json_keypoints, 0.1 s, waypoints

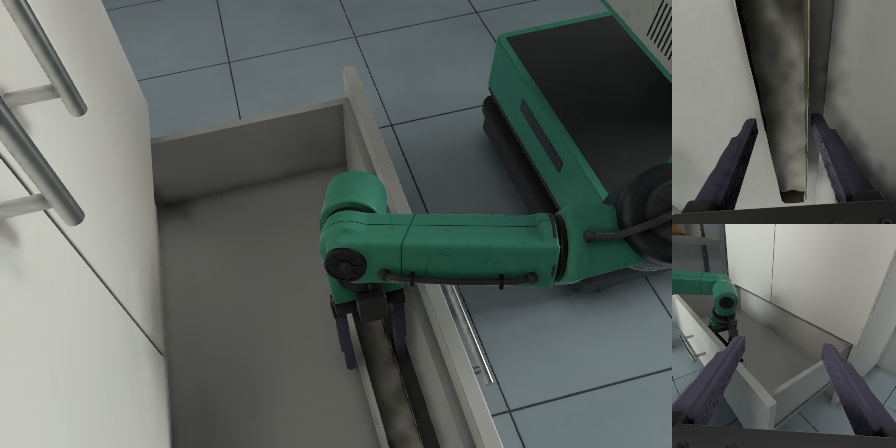R 450 -186 318, 67 73 -17, 74 -68 1, 80. L 547 248 39, 0 32 -95, -100 0 0, 56. Camera 620 525 741, -8 -57 -82, -97 23 -6
{"right": {"points": [369.6, -272.9, 337.5, 412.8, -152.0, 317.2, 486.5, -219.6, 317.9]}, "left": {"points": [546.9, 209.2, 152.2, 508.8, 247.9, 38.8, 584.3, 248.0, 38.6]}}

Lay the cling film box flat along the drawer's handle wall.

{"right": {"points": [369.5, -272.9, 337.9, 412.8, -152.0, 317.6, 486.5, -219.6, 318.4]}, "left": {"points": [544.8, 200.7, 196.8, 506.6, 239.4, 83.4, 582.1, 239.5, 83.1]}}
